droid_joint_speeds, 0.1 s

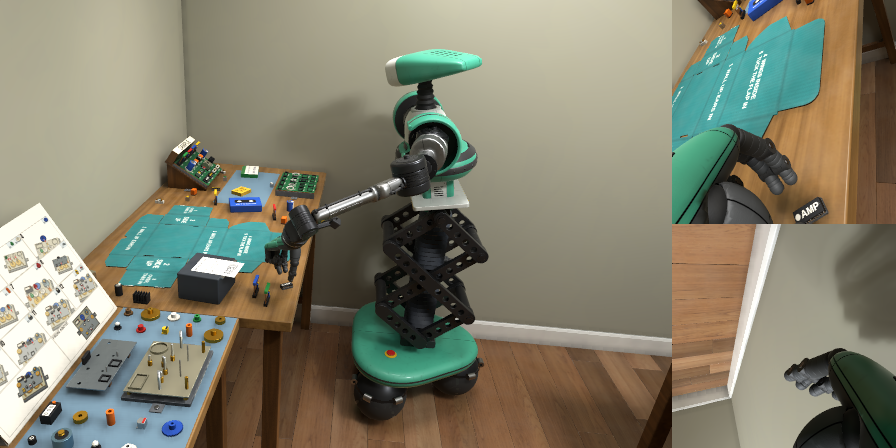R joints -22 8 0 50 0 -80 40, -200 -287 452, -95 32 -1, -20 -63 -75, 96, tips 15 -12 123, 21 106 124, 4 106 125, -13 107 122, -28 104 102. L joints 102 79 -112 49 141 -77 -96, 446 600 846, -1 0 -100, -57 82 0, 32, tips 15 -23 124, 24 -70 125, 7 -70 125, -10 -40 66, -22 -39 60. Torso joints 207. Base. Camera 303 1826 1546, 2 -91 -41, -100 -5 7

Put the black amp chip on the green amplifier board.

[0.00, 0.00, 0.00, 0.00, 0.00, 0.00, 0.00, 0.00, 0.000, 0.000, 0.000, 0.000, 0.000, 0.000, 0.000, 0.000, 0.000, 0.000, 0.000, 0.000, 0.000, 0.000, 0.000, -0.14, -0.07, -0.01, -0.11, 0.13, 0.02, -0.15, 0.67, 0.000, 0.000, 0.000, 0.000, 0.000, 0.000, 0.000, 0.000, 0.000, 0.000, 0.000, 0.000, 0.000, 0.000, 0.000, 0.000, 0.000, 0.000, 0.00]
